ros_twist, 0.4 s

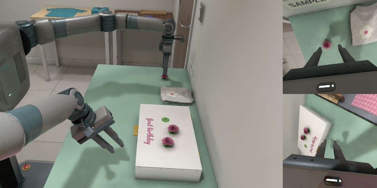R 546 -201 110, 47 25 -85, -81 -27 -53, 29. L 745 494 71, 0 0 -100, 0 -100 0, 72. Base. Camera 639 -818 723, -2 84 -54, 100 4 4

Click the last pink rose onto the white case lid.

right_twist: {linear: {x: 0.000, y: 0.000, z: 0.000}, angular: {x: 0.00, y: 0.00, z: 0.00}}
right_gripper: {position: 0.029}
left_twist: {linear: {x: 0.006, y: 0.020, z: -0.014}, angular: {x: 0.00, y: 0.00, z: 0.00}}
left_gripper: {position: 0.072}
cmd_vel: {linear: {x: 0.000, y: 0.000}, angular: {z: 0.000}}
